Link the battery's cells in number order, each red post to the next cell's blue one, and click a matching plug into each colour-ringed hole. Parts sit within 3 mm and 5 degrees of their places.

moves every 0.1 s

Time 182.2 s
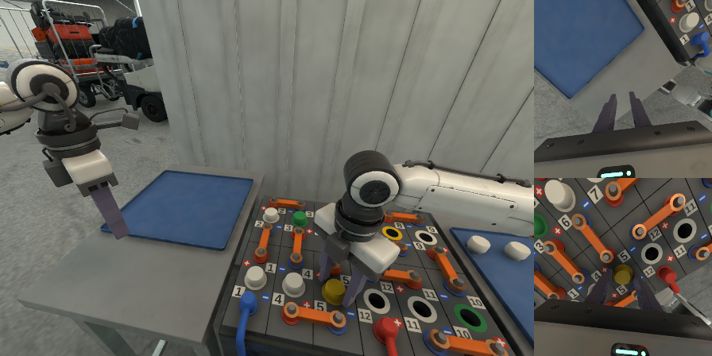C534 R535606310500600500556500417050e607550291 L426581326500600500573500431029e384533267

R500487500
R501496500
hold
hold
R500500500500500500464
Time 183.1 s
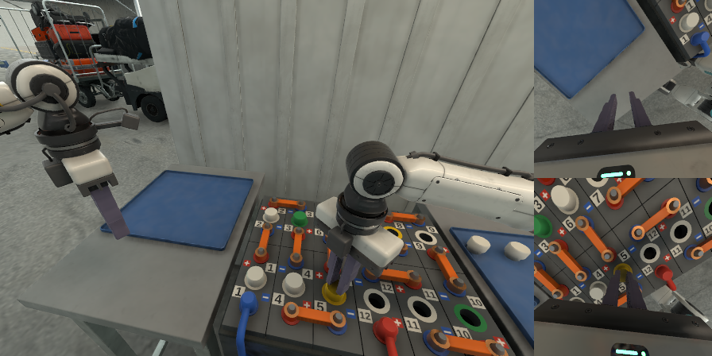C534 R535604310500600500556500417014e607548291 L426581326500600500573500432029e384533267

hold
hold
R500505500
R500509500
R500507500
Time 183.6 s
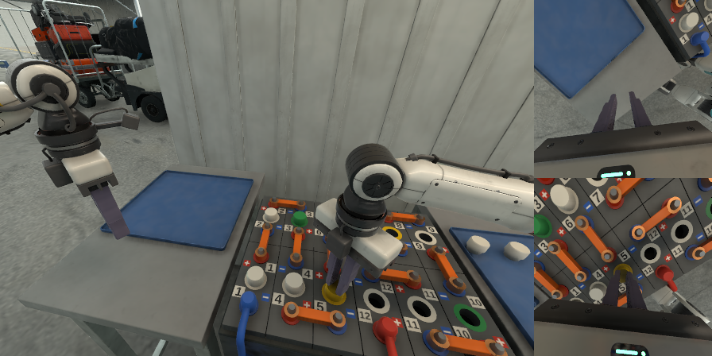C534 R535605310500600500556500417014e607549291 L426581326500600500573500432029e384533267

hold
hold
R500514500
R500520500
R500521500
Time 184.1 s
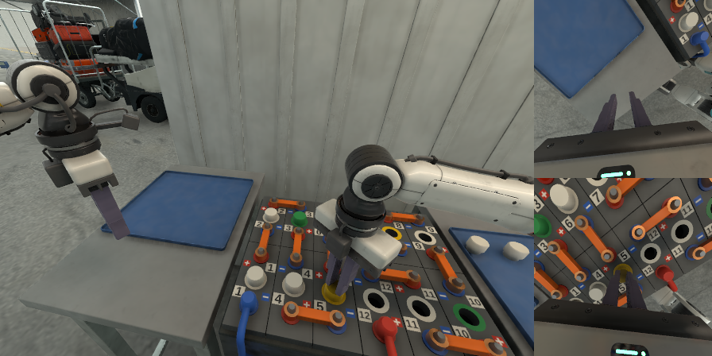C533 R535606311500600500556500417014e607549292 L426581326500600500573500432029e384533268

hold
hold
hold
R500508500e502499499
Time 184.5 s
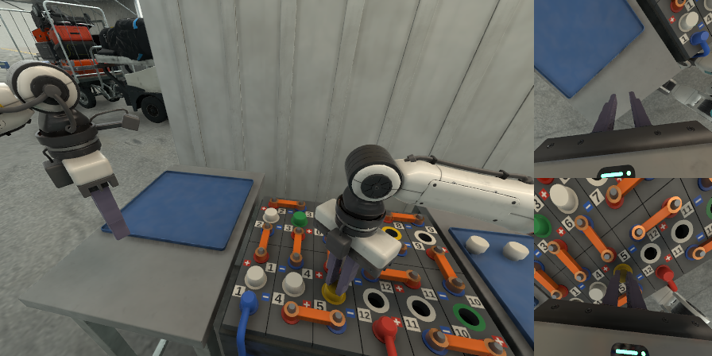C533 R535606311500600500556500417014e607549292 L426581326500600500573500432029e384533268

R500498500
R500495500
hold
hold
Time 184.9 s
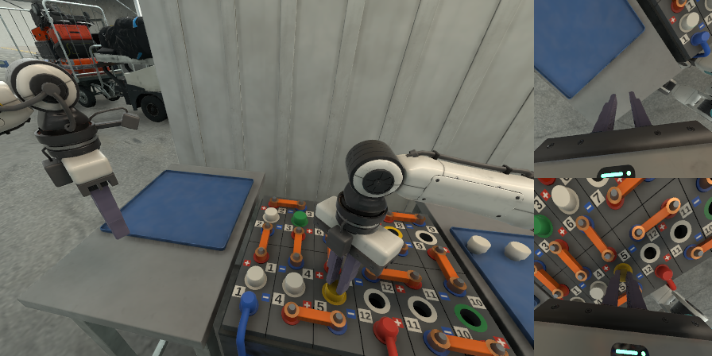C534 R535604310500600500556500417014e607547291 L426581326500600500573500432029e384533267

hold
R505494502500500500536
R513489504
R525489508
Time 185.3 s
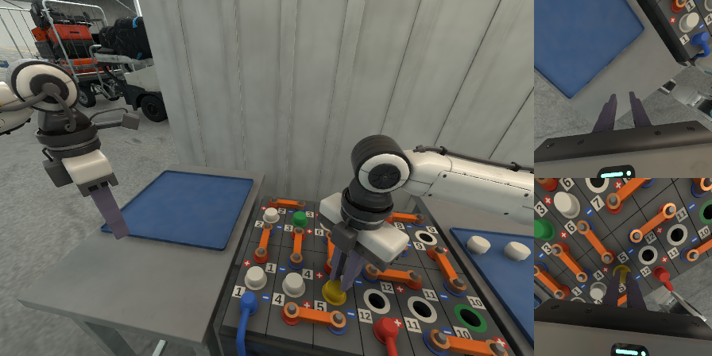C534 R538602311500600500556500417014e609546290 L426581326500600500573500431029e384533267

R536492511
R544496513
R547499514
R548500515
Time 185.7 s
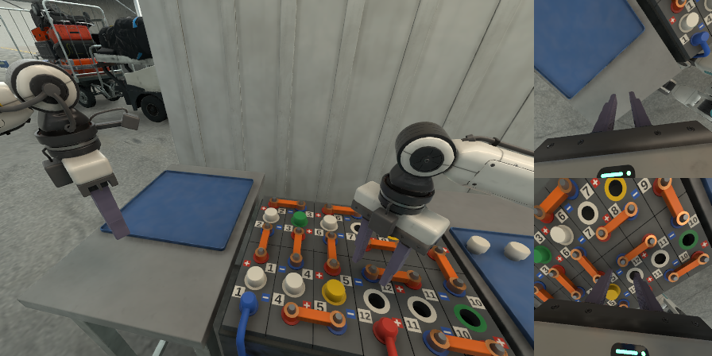C534 R555599316500600500556500417050e619545279 L426581326500600500573500432029e384533267

R549501514
R549501514
R548500515
R548500515
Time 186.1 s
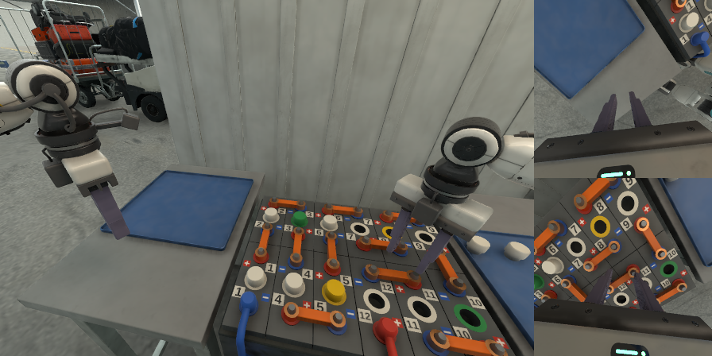C534 R577600322499600500556500417050e627545268 L426581326500600500573500432029e384533267

R548500515
R548500515
R548500515e506495490
R548500514
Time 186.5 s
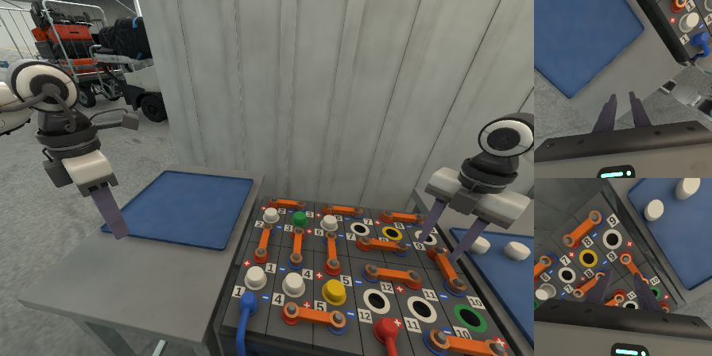C534 R598600328499600499556500417050e630544262 L426581326500600500573500432029e384533267

R548500514
R548501514
R548501515
R544500514
